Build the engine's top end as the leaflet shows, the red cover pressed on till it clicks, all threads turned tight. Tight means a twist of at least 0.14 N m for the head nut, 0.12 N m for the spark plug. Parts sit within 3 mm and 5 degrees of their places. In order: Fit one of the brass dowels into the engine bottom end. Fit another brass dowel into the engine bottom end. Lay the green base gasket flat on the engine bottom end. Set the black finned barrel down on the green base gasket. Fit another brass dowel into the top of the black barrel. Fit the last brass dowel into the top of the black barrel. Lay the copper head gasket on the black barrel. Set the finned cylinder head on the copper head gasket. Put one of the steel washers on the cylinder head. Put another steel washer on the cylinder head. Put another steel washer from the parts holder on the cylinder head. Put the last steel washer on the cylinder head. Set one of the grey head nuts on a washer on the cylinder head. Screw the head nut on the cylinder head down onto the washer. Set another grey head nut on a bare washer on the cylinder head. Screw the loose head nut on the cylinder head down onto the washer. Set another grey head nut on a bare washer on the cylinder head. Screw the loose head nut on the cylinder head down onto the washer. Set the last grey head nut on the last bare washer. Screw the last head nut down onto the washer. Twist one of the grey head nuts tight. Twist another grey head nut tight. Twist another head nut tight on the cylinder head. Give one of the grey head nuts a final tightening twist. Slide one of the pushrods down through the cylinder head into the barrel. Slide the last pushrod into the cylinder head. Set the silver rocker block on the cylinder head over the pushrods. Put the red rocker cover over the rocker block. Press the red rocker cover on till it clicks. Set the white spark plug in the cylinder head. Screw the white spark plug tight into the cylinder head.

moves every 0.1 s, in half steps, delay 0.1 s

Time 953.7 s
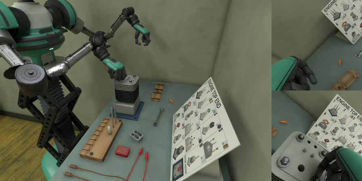C530 R473595439500600498596500470002t514535607i518559609m507545563r489543556l478542551e405562376 L509562502500600500410500544010t518471606i518436608m507456574r490460566l479461559e431562553

hold
Rt505518489i504480487
Rt501503498i501496498
Rt500499500i500501500
Rt500498500i500502500
Rt500497500i499503500
Rt500497500i499503500
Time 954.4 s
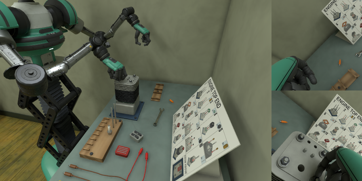C530 R473595439500600498595500470004t514533607i519560609m507545563r489543556l478542551e405562376 L509562502500600500410500544010t518471606i518436608m507456574r490460566l479461559e431562553

Rt501496500i499504500m500499503r500499502l500499502
Rt502498500i500503499m500499506r500498504l501497503
Rt503500500i500501499r500498507l501498505
Ri500500499m500500506l500499503
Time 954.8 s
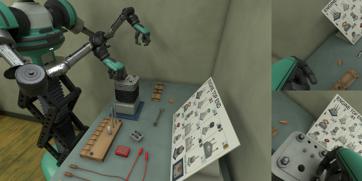C530 R473595439500600498595500470009t515529607i518564609m507544567r490541559l479540553e405562376 L509562502500600500410500544010t518471606i518436608m507456574r490460566l479461559e431562553

Rm500500506l500500502
Rr500500502l500500502
Rr500500502
hold
